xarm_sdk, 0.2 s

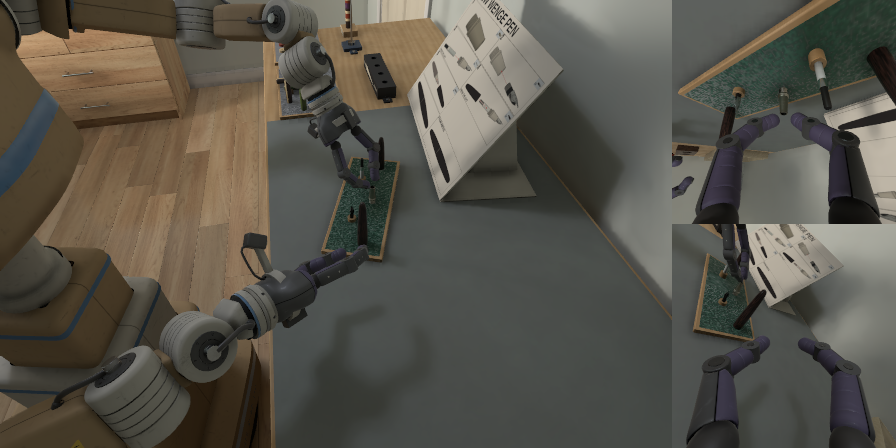R 575 -27 112, 67 72 -21, 65 -41 64, 33, tips 0 -25 146, 0 24 146. L 606 195 64, 48 -36 -80, 59 80 0, 12, tips 0 16 144, 0 -13 144. Base. Camera 598 -392 560, -7 69 -72, 100 5 -5
right.set_servo_cartesian([575.4, -27.1, 112.2, 107.9, -47.6, 123.7])
right.set_gripper_position(219)
right.move_thumb(0.0, -24.7, 146.1)
right.move_index(0.0, 24.4, 146.3)
left.set_servo_cartesian([606.0, 194.8, 64.5, -179.8, 36.7, 143.7])
left.set_gripper_position(81)
left.move_thumb(0.0, 16.0, 144.3)
left.move_index(0.0, -12.7, 144.4)
base.move(0.0, 0.0, 0.0)

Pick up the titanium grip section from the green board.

right.set_servo_cartesian([575.2, -27.0, 112.2, 107.9, -47.6, 123.7])
right.set_gripper_position(223)
right.move_thumb(0.0, -24.6, 146.0)
right.move_index(0.0, 24.8, 146.4)
left.set_servo_cartesian([609.0, 192.4, 47.8, -180.0, 36.9, 143.7])
left.set_gripper_position(151)
left.move_thumb(0.0, 19.9, 145.7)
left.move_index(0.0, -19.8, 146.0)
